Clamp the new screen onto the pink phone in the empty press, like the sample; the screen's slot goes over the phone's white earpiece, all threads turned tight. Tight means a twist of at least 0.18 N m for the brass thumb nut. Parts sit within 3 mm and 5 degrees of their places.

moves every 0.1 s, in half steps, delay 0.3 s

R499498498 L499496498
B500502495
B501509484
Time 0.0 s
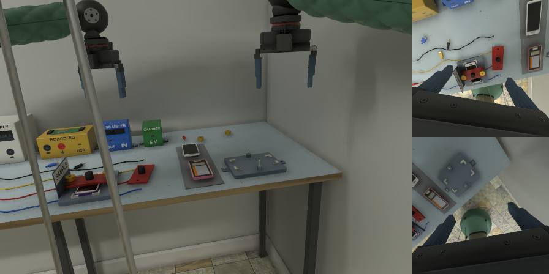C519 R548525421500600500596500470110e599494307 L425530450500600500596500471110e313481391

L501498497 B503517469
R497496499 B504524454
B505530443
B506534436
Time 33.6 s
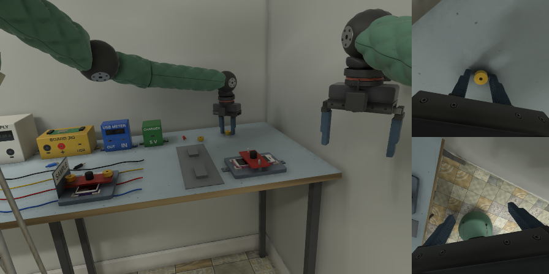C519 R575553381500600500574500433110e573521256 L518589529500600500584500446026e420502453

L497474497
L499452492500494500500
L502430474500474500500e489488510
L506420449500452500500e479500507
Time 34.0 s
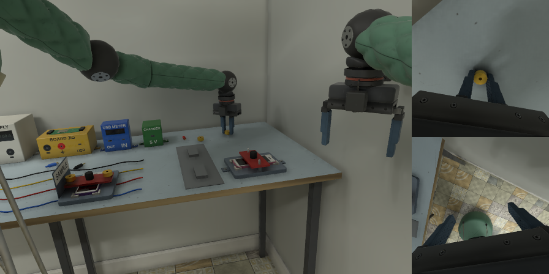C519 R575553381500600500574500433110e573521256 L518587529500600500584500446026e419502453

L511440420500434500500e484528489
L516468398500422500500e493546473
L518490389498416501500e499552465
L518496389498412501500
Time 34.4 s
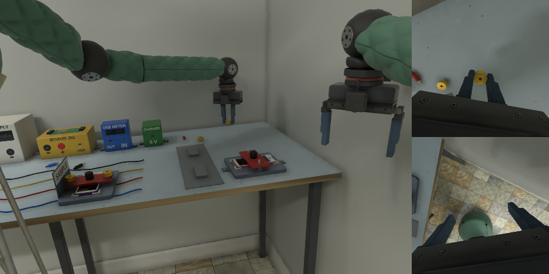C519 R575553381500600500574500433110e574521256 L520572518500600500597500477026e410504455

L516500391500412500500
L517498393500414500500
L516496391500414500500
L518498384500412500500e522556440
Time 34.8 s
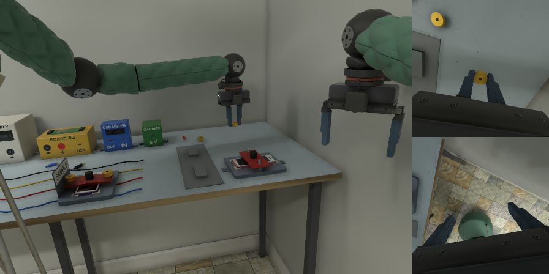C519 R575553381500600500574500433110e574522256 L524571494500600500591500541026e406517447

L516500389500424500500
L516502398500440500500
L511512420500462500500
L505518452500482500500
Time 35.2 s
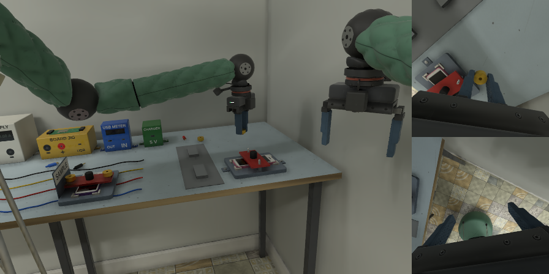C519 R575553381500600500574500433110e573521256 L528571470500600500550500587026e407530435

L500512481498492501500
L498502494
hold
hold
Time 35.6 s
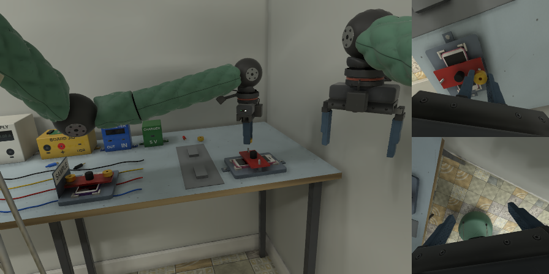C519 R575553381500600500575500433110e573521257 L531575458500600500532500595026e409536427

L496506501
L496512501
L496512499
L497506499
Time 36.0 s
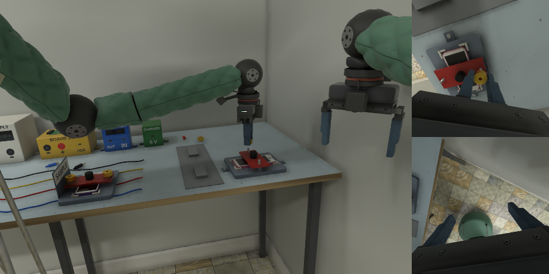C519 R575553381500600500574500433110e573521256 L530575458500600500532501595026e409536427

L498506501
L498506501
L497508499
L497508499e508496504
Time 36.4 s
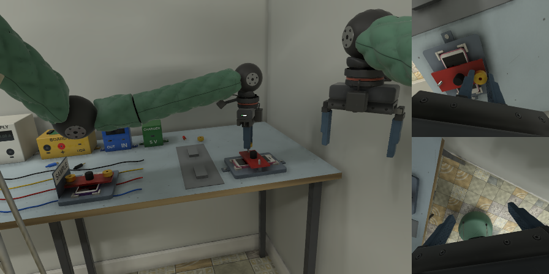C519 R575553381500600500574500433110e573521256 L530578458499600500532501595026e409537426

L497506499
L497502499
L497500499
hold
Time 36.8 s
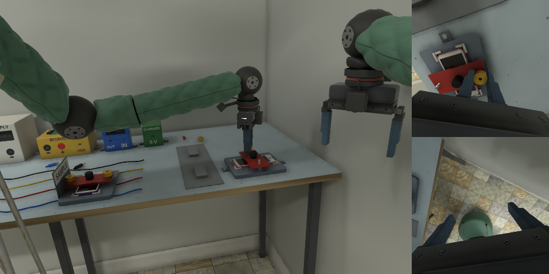C519 R575553381500600500574500433110e573522256 L530580458500600500532500595026e408537426

hold
L497500499500550500500
L497500499499598498500
L497500499499616498500e496454552
L496500499500616500500
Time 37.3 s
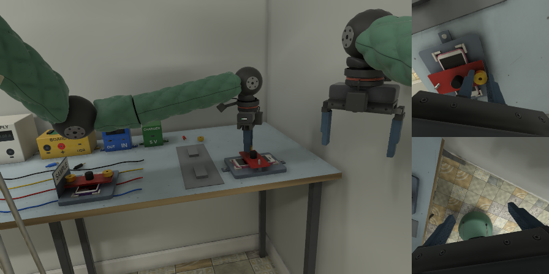C519 R575553381500600500574500433110e573521257 L530580458500600500546500589026e408536428

L496500499500616500500
L497500499500616500500e504454545
L497500499502618499500
L497500499502618499500
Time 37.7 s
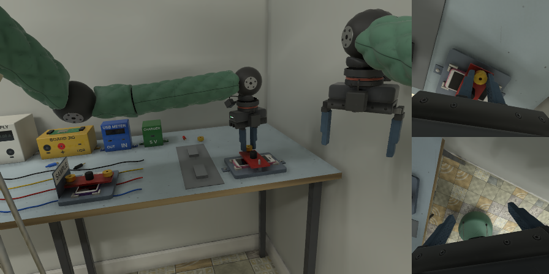C519 R575553381500600500574500433110e573521256 L530580458500600499598500522026e405527439

L496500499500616500500
L496500499500616500500e512456530
L496500499500614500500
L496500499500616500500
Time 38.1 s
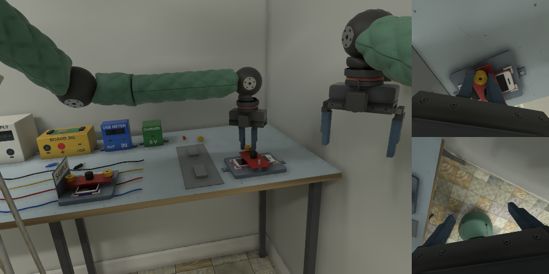C519 R575553381500600500574500433110e574522256 L531580458500600500578500437026e404517447

L496500499500616500500
L496498499500612500500e518464521
L496498499502610499500
L496498499502608499500
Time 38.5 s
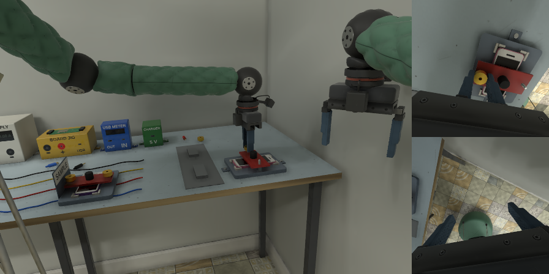C519 R575553380500600500574500433110e573521256 L531580458500600500502500400026e405508453

L496498499500612500500
L496498499500612500500e522468514
L496498499500612500500
L496498499500612500500
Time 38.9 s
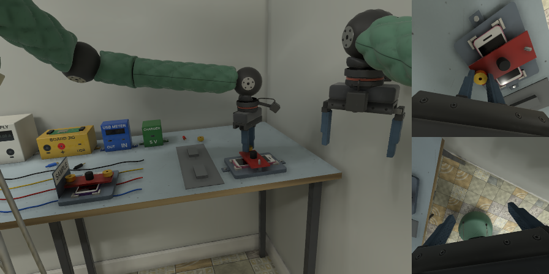C519 R575553381500600500574500433110e573521256 L531580458500600500427500432026e405501458

L496498499502612499500
L496498499502610499500e522472509
L496498499500610500500
L496498499500610500500
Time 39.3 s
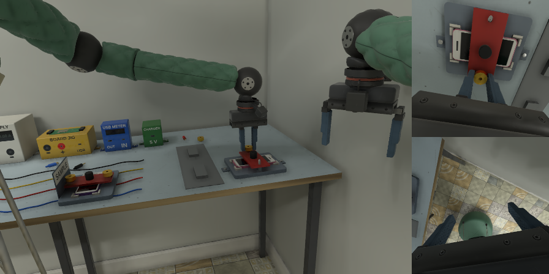C519 R575553381500600500574500433110e573521256 L530580458500600500401500510026e407494461

L496498499500610500500
L496498499500610500500
L496498499500594500500e522482503
L496498499500552500500
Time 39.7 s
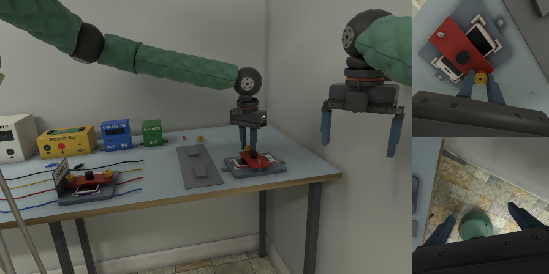C519 R575553381500600500574500433110e573521256 L530580458500600500441500581026e409488464

hold
hold
L496498499500500500510
hold
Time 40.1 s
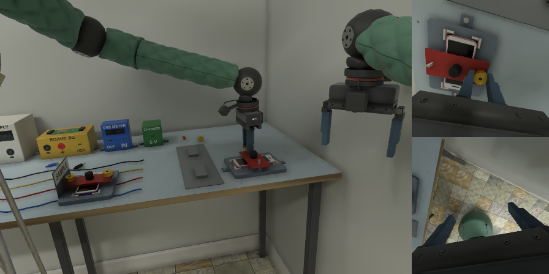C519 R575553381500600500574500433110e573521256 L530580458500600500481500598026e410485465

hold
hold
L500496500500496500500
L500496500500462500500
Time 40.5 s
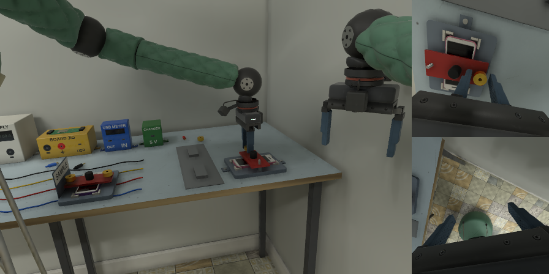C519 R575553381500600500574500433110e573521256 L530581458500600500481500598036e410485465

L497498499500418500500
L497498499500396500500
L498496501500390500500e506528485
L497498499502390499500
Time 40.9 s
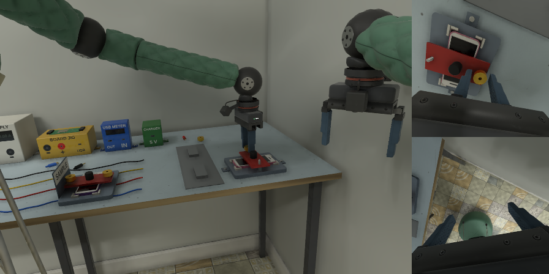C519 R575553381500600500574500433110e573521256 L530581458500600500462500592036e410486465

L497498499502390499500
L497498499500392500500
L498496501500392500500e507528483
L497498499500390500500
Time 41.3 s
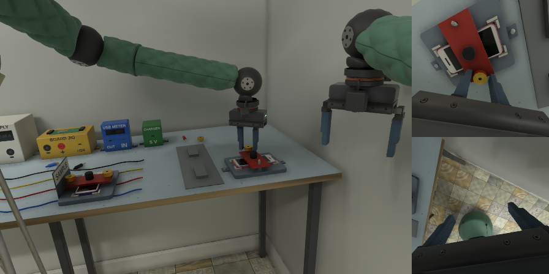C519 R575553381500600500574500433110e573521256 L530581458500600500403500524036e407493462

L500496500500392500500
L497498499500390500500
L497498499500390500500e508532480
L497500499500388500500
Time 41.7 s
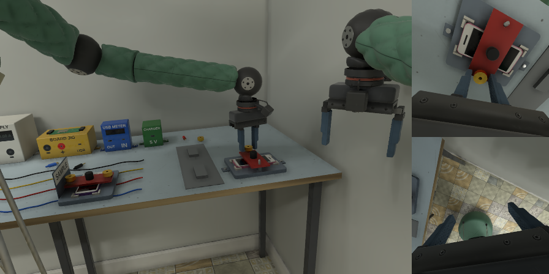C519 R575553381500600500574500433110e573521256 L530581458500600500417500444036e406499459

L497496499500386500500
L497498499500388500500
L497498499500384500500e512536473
L498498501502386499500
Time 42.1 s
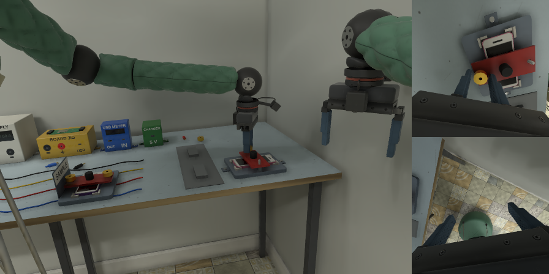C519 R575553381500600500574500433110e573521256 L530580458500600500487500401036e405507455

L498498501502386499500
L497498499500388500500
L497496499500384500500e516538465
L497498499500388500500
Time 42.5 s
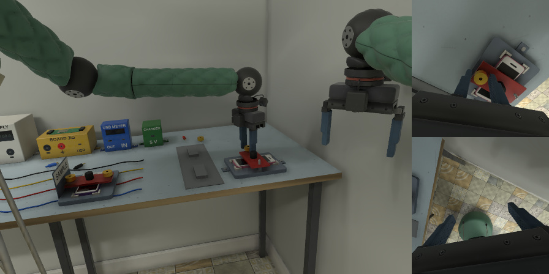C519 R575553381500600500574500433110e573521256 L530581458500600500568500426036e404515449

L497498499500384500500
L497498499500386500500e518538460
L498498501500388500500
L498498501502402499500
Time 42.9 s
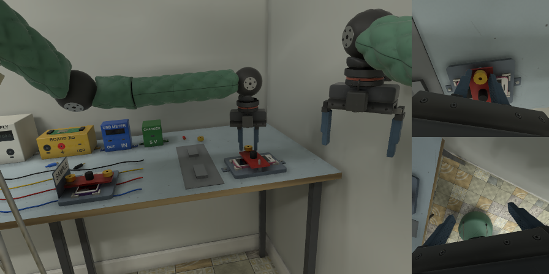C519 R575553381500600500574500433110e573521256 L530581458500600500600500506036e405524441

L497498499502450499500
hold
hold
L497498499500500500500
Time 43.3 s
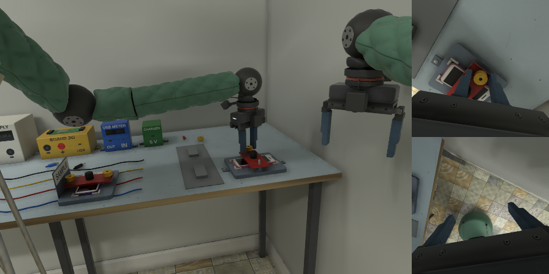C519 R575553381500600500574500433110e573521256 L531581458500600500577500564036e406531434

hold
hold
L498496501500500500465
hold
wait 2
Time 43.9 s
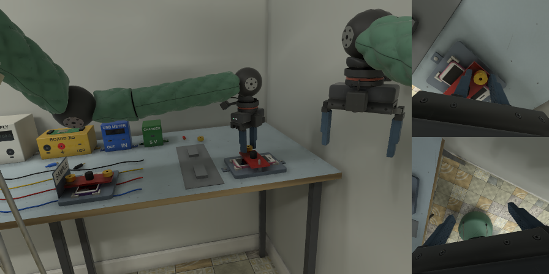C519 R575553381500600500574500433110e573521256 L530581458500600500575500566036e406531433

hold
hold
L497498499500520500500
L497498499500564500500e507472527
L497498499500600500500
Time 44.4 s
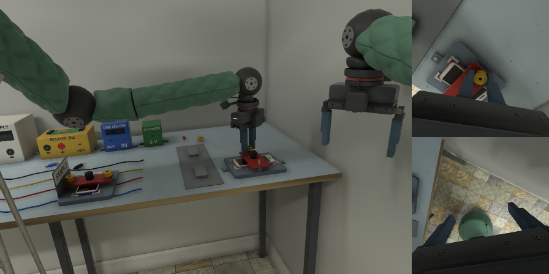C519 R575553381500600500574500433110e573521256 L530580458500600500575500566026e406531433

L497498499500612500500
L497498499500614500500e508454542
L497498499500614500500
L497498499500614500500
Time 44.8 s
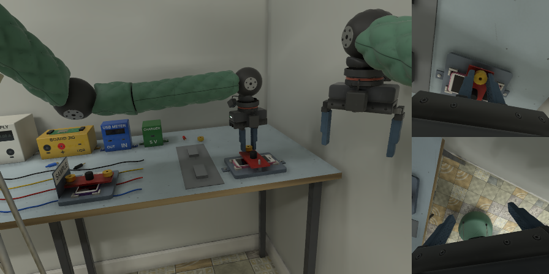C519 R575553381500600500575500433110e573521256 L530581458500600500600500507026e405524441

L497498499500612500500
L497498499500616500500e513458527
L497498499500614500500
L497498499500616500500
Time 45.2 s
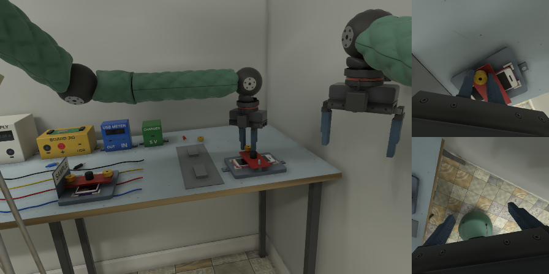C519 R575553381500600500574500433110e573521256 L531581458500600500569500428026e404515449

L497498499500612500500
L497498499500614500500e517464520
L497498499500614500500
L497498499500614500500
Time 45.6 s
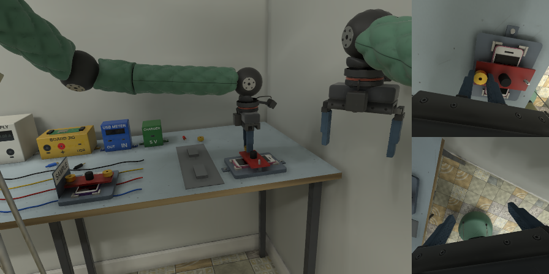C519 R575553381500600500574500433110e573521256 L531581458500600500490500401026e405507454

L497498499500612500500
L497498499500610500500
L497498499500608500500e521470512
L497498499500610500500
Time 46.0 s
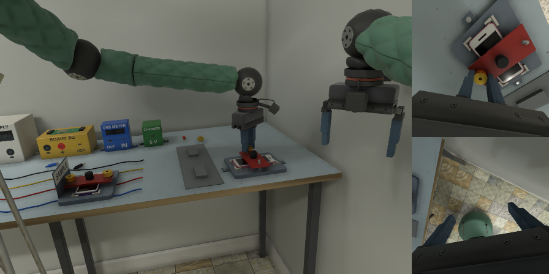C519 R575553381500600500574500433110e573521256 L531581458500600500424500435026e406501458

L497498499500610500500
L497498499500610500500
L497498499500610500500
L497498499500610500500e521476506
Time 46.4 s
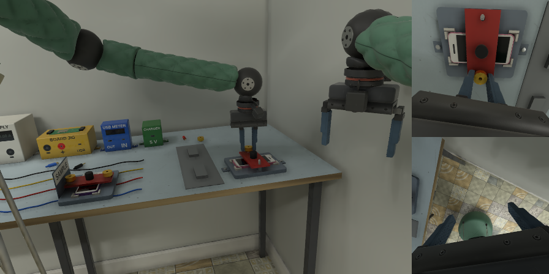C519 R575553381500600500574500433110e573521256 L530581458500600500402500522026e408493462

L497498499500610500500
L497498499500604500500
L497498499500574500500
L497498499500530500500
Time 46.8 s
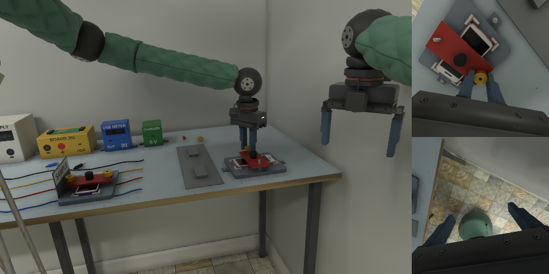C519 R575553381500600500574500433110e573521256 L530581458500600500450500587026e409487464

hold
hold
L497498499500500500510
hold
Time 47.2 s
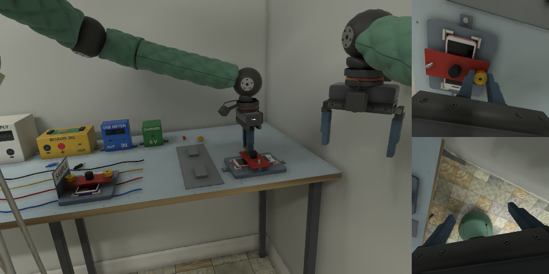C519 R575553381500600500574500433110e573521256 L530581458500600500481500598026e410485465

hold
hold
L498496501500482500500
L498496501500440500500
L496498501500406500500e507522489
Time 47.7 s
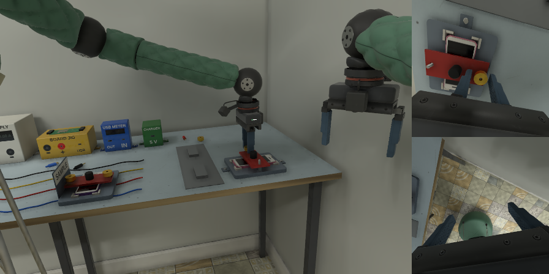C519 R575553381500600500574500433110e573521256 L530581458500600500481500598036e410485465

L498496501500392500500
L498496501500390500500
L497498499500392500500
L497498499500390500500e505530484
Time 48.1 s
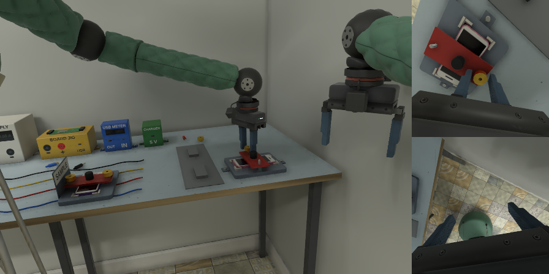C519 R575553381500600500574500433110e573521256 L530581458500600500435500576036e409487464

L497498499502390499500
L498496501502390499500
L497498499500392500500
L497498499500392500500e508530480
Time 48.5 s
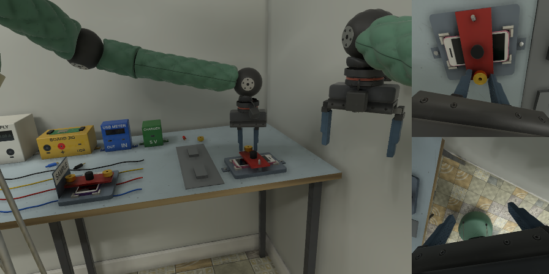C519 R575553381500600500574500433110e573521256 L531581458500600500400500493036e407495461

L497498499500388500500
L499496498500386500500
L497498499500388500500
L497498499500388500500e509534476
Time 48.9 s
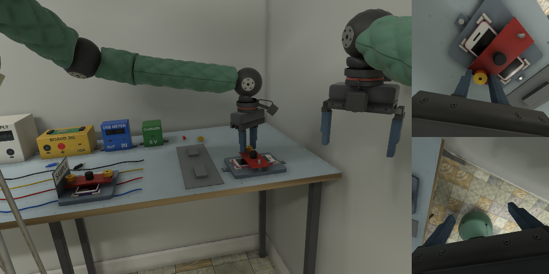C519 R575553381500600500574500433110e573521256 L530581458500600500431500428036e406500459

L498498501500384500500
L498498501500386500500
L497498499500386500500
L497498499502388499500e511536471
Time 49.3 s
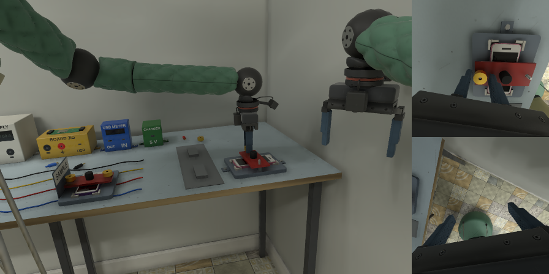C519 R575553381500600500574500433110e573521256 L531581458500600500520500402036e405509453

L497498499502386499500
L498498501500384500500
L497498499500388500500e517538463
L497498499500388500500
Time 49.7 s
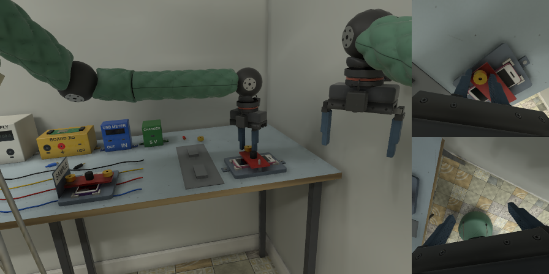C519 R575553381500600500574500433110e573521256 L531581458500600500588500453036e404518447

L498498501500386500500
L497498499500386500500e521538457
L497496499502424499500
L497496499502470499500
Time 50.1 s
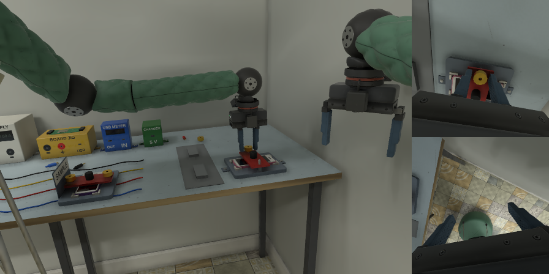C519 R575553381500600500574500433110e573521256 L531581458500600499593500537036e405527438

hold
hold
L498498501500502500465
hold
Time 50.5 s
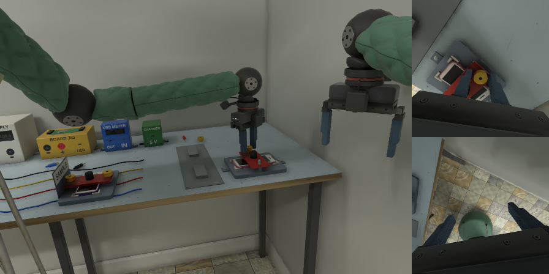C519 R575553380500600500574500433110e573521256 L531581458500600500575500566036e406530434

L497498499500500500500
hold
L497498499500502500500
L497498499500540500500
L497498499500586500500
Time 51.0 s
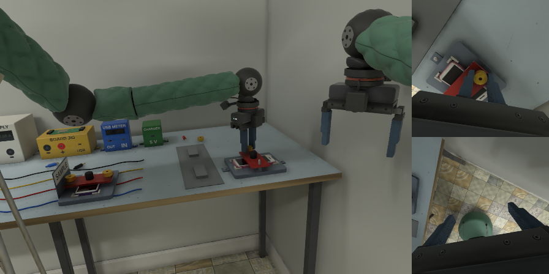C519 R575553381500600500574500433110e573521256 L531581458500600500575500566026e406530434

L498498501500608500500
L498498501500614500500e508454542
L498498501500616500500
L498498501500616500500
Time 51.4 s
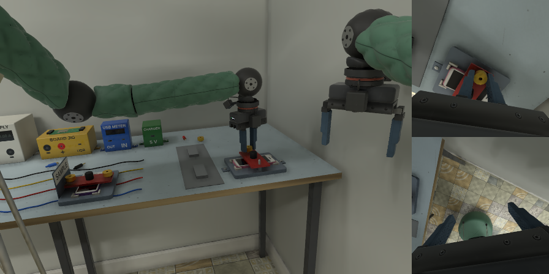C519 R575553381500600500574500433110e573521256 L531581458500600500596500529026e405525440

L498498501500614500500
L498498501500616500500e513456532
L498498501500614500500
L498498501500614500500
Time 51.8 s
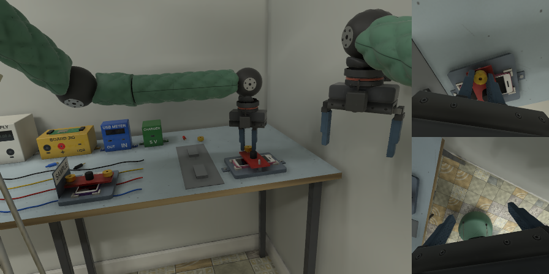C519 R575553381500600500574500433110e573521256 L530581458500600500589500455026e404518446

L497498499500614500500
L497498499500614500500e517464520
L497498499500612500500
L497498499500614500500
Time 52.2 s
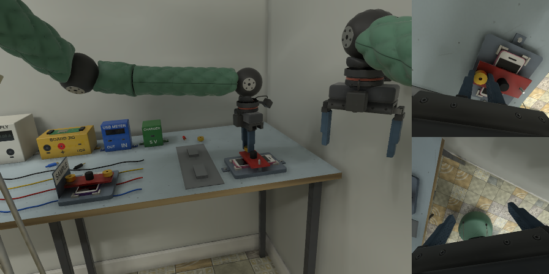C519 R575553381500600500574500433110e573521256 L530581458500600500522500403026e405509453

L497498499500612500500
L497498499500610500500e519470513
L497498499500612500500
L497498499500610500500
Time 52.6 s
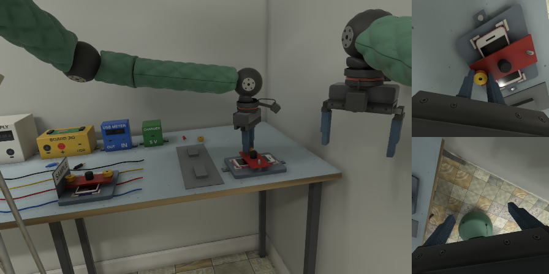C519 R575553381500600500574500433110e573521256 L530581458500600500432500427026e406500459

L497498499500608500500
L497498499500608500500e522474508
L497498499500610500500
L497498499500608500500
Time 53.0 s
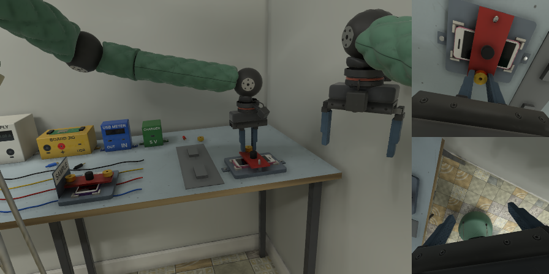C519 R575553381500600500574500433110e573521256 L530581458500600500400500501026e408493462

L497498499500608500500
L497498499500610500500
L497498499500592500500e522482503
L497496499500550500500
